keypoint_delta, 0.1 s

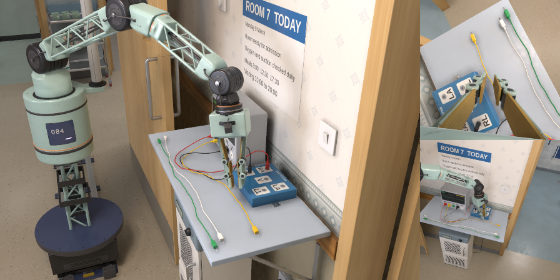R 75 792 1228, 9 97 -22, -96 14 25, 21. Camera 883, -1 46 89, 100 2 0

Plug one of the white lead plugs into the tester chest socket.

R490509494496485456495485447
